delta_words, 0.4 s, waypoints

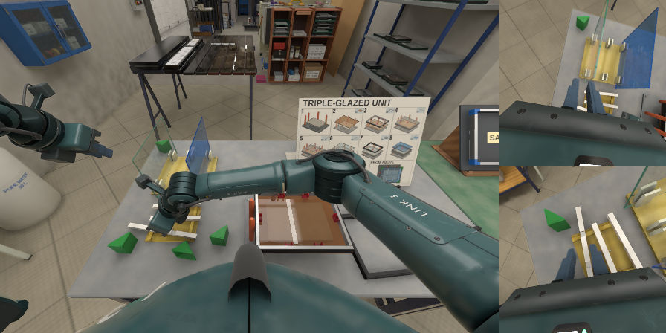R -252 467 246, -56 82 8, 16 1 99, 27. L -368 292 341, 1 84 55, 100 -1 0, 16. Base. Head 0 45. Camera 549, 0 71 71, 100 0 0

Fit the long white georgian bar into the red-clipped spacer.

R left 16 down 54 away 4 cw 1 L right 0 B500500500
